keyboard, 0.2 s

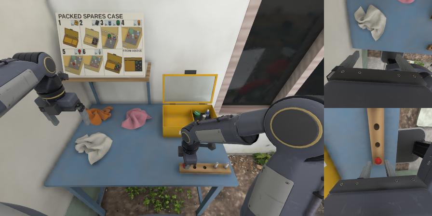R 116 622 318, 1 100 0, 1 0 -100, 39. L -344 383 355, 0 100 0, 100 0 1, 110. Base. Head 0 41. Camera 696, 0 66 75, 100 0 0

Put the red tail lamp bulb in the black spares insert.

R> f11
